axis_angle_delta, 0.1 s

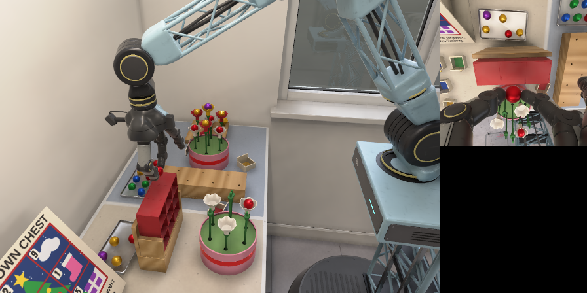R 735 189 291, -6 -2 -100, -5 -100 2, 23, tips 0 -25 176, 30 105 170, 0 21 178, -30 106 170. Base. Camera 473 820 786, 13 -83 -54, -99 -16 0

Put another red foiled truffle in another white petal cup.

position: -6.1 -1.5 0.4; rotation: -0.03 -0.11 -0.99 9.6; gripper: 0.8; thumb: 0.0 0.5 -0.1; index: 0.0 0.0 0.0; middle: 0.0 -0.8 -0.2; ring: 0.0 0.0 0.0
base: 0.0 0.0 0.0
